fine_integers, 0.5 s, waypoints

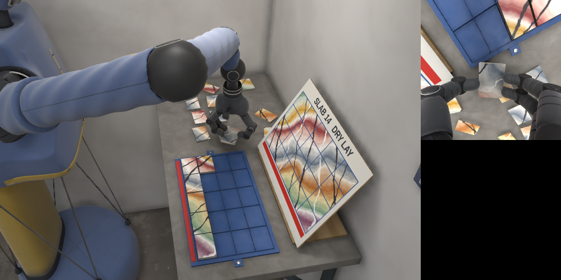R 703 -88 892, 1 1 -100, -89 46 0, 41, tips 0 -32 159, 15 31 160, -15 31 160. Base. Camera 539 -1137 1810, 6 74 -66, 100 -10 -1
70267,-8813,89213,-16252,26731,90,4125,0,-3232,15898,1517,3138,16027,-1517,3148,16017,0,0,0

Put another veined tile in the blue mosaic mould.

62738,-22893,89195,-20216,24024,49,2650,0,-2413,15557,1517,2520,15785,-1517,2507,15773,4,-2,2
